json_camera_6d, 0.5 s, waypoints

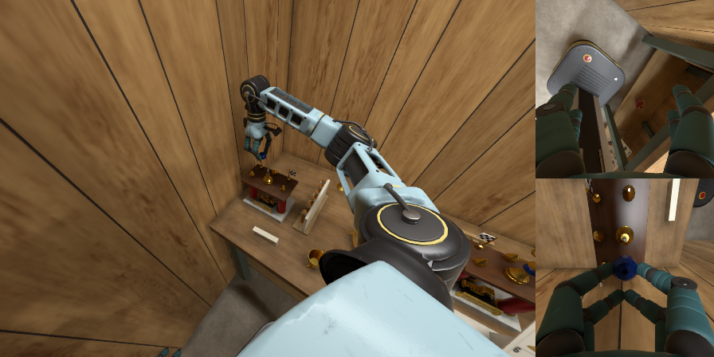R -35 -97 666, 0 71 70, -55 59 -59, 23, tips 19 -20 130, 19 20 131, -19 6 126, -19 -7 127. L -253 511 431, 21 42 89, 4 -91 42, 112, tips 19 66 131, 19 -66 131, -19 -66 131, -19 66 131. Base. Head -42 45. Camera 1453, 0 -71 -71
{"right": {"position": [-0.035, -0.097, 0.666], "rotation": [0.837, 0.385, -0.388, -0.547, 0.589, -0.594], "gripper": 0.023, "thumb": [0.019, -0.020, 0.130], "index": [0.019, 0.020, 0.131], "middle": [-0.019, 0.006, 0.126], "ring": [-0.019, -0.007, 0.127]}, "left": {"position": [-0.253, 0.511, 0.431], "rotation": [-0.978, 0.054, 0.202, 0.037, -0.907, 0.419], "gripper": 0.112, "thumb": [0.019, 0.066, 0.131], "index": [0.019, -0.066, 0.131], "middle": [-0.019, -0.066, 0.131], "ring": [-0.019, 0.066, 0.131]}, "base": [0.000, 0.000, 0.000], "head": [-0.731, 0.784]}

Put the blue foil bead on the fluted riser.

{"right": {"position": [-0.030, -0.086, 0.669], "rotation": [0.837, 0.386, -0.388, -0.547, 0.589, -0.594], "gripper": 0.008, "thumb": [0.019, -0.010, 0.127], "index": [0.019, 0.003, 0.125], "middle": [-0.019, 0.004, 0.125], "ring": [-0.019, -0.005, 0.126]}, "left": {"position": [-0.253, 0.511, 0.430], "rotation": [-0.978, 0.053, 0.201, 0.037, -0.907, 0.419], "gripper": 0.112, "thumb": [0.019, 0.066, 0.131], "index": [0.019, -0.066, 0.131], "middle": [-0.019, -0.066, 0.131], "ring": [-0.019, 0.066, 0.131]}, "base": [0.000, 0.000, 0.000], "head": [-0.732, 0.783]}
